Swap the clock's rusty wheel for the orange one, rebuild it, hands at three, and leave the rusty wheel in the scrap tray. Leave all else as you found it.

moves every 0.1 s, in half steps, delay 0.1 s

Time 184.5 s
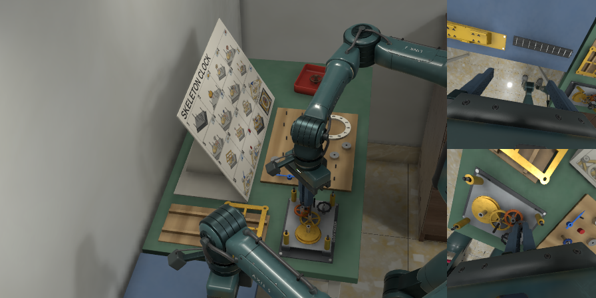C542 R531769497500600500445500584007e568705563 L489742411501600501521499598110e543697360

R500500500500500500507
hold
hold
R500496500
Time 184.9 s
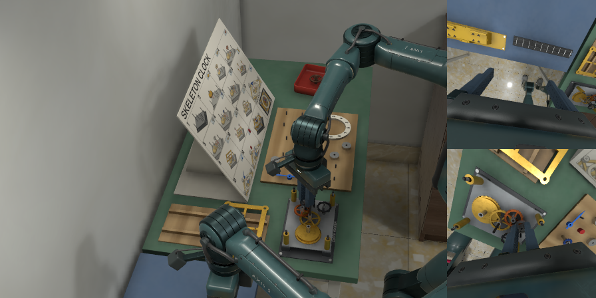C542 R531769497500600500445500584014e568705563 L489742411501600501521499598110e543697360

R500478500
R501456503
R500448519500506500500
R502454539501514498500
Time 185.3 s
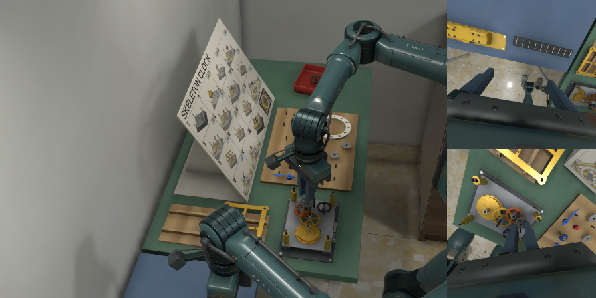C542 R531763498500600500445500584014e568703563 L489742411501600501521499598110e543697360

R506476558500518500500
R507500573500522500500
R508514585500522500500
R508520590500522500500
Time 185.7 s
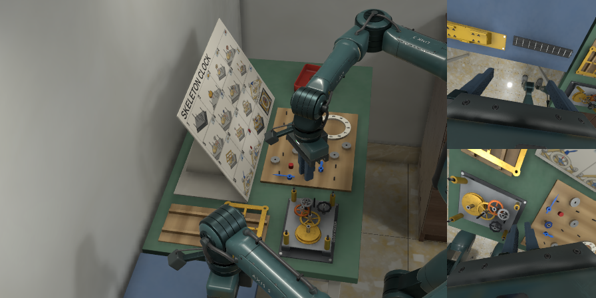C542 R532759511500600500458500591014e575700571 L489742411501600501521499598110e543697360

R508530585500522500500
R507538573501522498500
R503540544501520498500
R500536519502514501500
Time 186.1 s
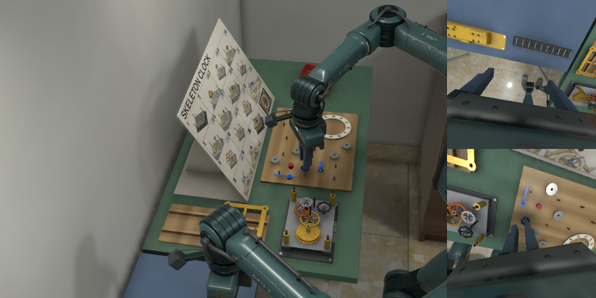C542 R533767529500600500475500597014e587704581 L489742411501600501521499598110e543697360

R501522503502508501500
hold
hold
hold
R500506500
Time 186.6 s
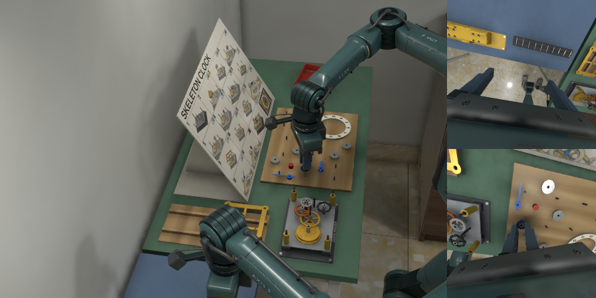C542 R533770529500600500478500598014e587705581 L489742411501600501521499598110e543697360

R500514500
R500514500
R500508500500498500500
R500504500
